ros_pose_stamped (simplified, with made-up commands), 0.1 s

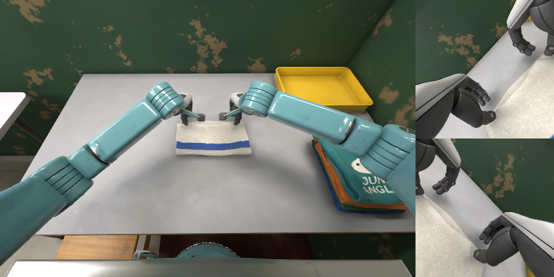R 580 -97 32, 3 0 -100, 99 10 3, 23, tips 15 28 124, 21 66 125, 4 66 125. L 579 75 32, 4 0 -100, -99 11 -4, 23, tips 15 -28 124, 21 -66 125, 4 -66 125. Base. Head 0 56. Camera 154 0 533, 56 0 -83, 0 -100 0
right_pose: {position: {x: 0.5796, y: -0.0970, z: 0.0324}, orientation: {x: 0.672, y: 0.741, z: 0.009, w: 0.012}}
right_gripper: {position: 0.0235}
right_thumb: {thumb_x: 0.0153, thumb_y: 0.0277, thumb_z: 0.1244}
right_index: {index_x: 0.0209, index_y: 0.0660, index_z: 0.1251}
right_middle: {middle_x: 0.0043, middle_y: 0.0663, middle_z: 0.1250}
left_pose: {position: {x: 0.5789, y: 0.0746, z: 0.0315}, orientation: {x: -0.669, y: 0.743, z: -0.013, w: 0.015}}
left_gripper: {position: 0.0229}
left_thumb: {thumb_x: 0.0152, thumb_y: -0.0279, thumb_z: 0.1243}
left_index: {index_x: 0.0210, index_y: -0.0656, index_z: 0.1250}
left_middle: {middle_x: 0.0043, middle_y: -0.0659, middle_z: 0.1253}
base: {forward: 0.0000, left: 0.0000, turn_left: 0.000}
head: {pan: 0.000, tilt: 0.980}

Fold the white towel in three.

right_pose: {position: {x: 0.5914, y: -0.0965, z: 0.0323}, orientation: {x: 0.671, y: 0.740, z: 0.028, w: 0.033}}
right_gripper: {position: 0.0234}
right_thumb: {thumb_x: 0.0151, thumb_y: 0.0276, thumb_z: 0.1239}
right_index: {index_x: 0.0216, index_y: 0.0666, index_z: 0.1253}
right_middle: {middle_x: 0.0044, middle_y: 0.0664, middle_z: 0.1250}
left_pose: {position: {x: 0.5909, y: 0.0748, z: 0.0311}, orientation: {x: -0.668, y: 0.743, z: -0.030, w: 0.034}}
left_gripper: {position: 0.0228}
left_thumb: {thumb_x: 0.0153, thumb_y: -0.0274, thumb_z: 0.1238}
left_index: {index_x: 0.0210, index_y: -0.0655, index_z: 0.1251}
left_middle: {middle_x: 0.0043, middle_y: -0.0666, middle_z: 0.1252}
base: {forward: 0.0001, left: 0.0000, turn_left: 0.000}
head: {pan: 0.001, tilt: 0.978}
